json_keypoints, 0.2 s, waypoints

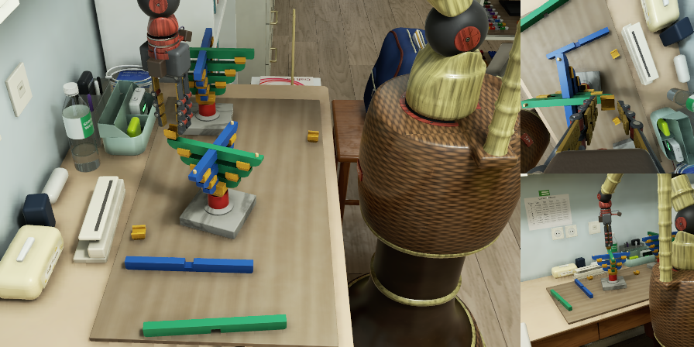R 645 53 259, -1 0 -100, 91 -41 -1, 41. Camera 493 1158 955, -3 -79 -61, -100 4 0
{"arm": {"points": [646.3, 53.5, 379.0, 617.4, 65.7, 259.1, 673.4, 40.6, 258.8]}}

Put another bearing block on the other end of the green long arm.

{"arm": {"points": [624.2, 37.6, 400.2, 596.2, 51.9, 280.4, 650.0, 22.4, 280.0]}}
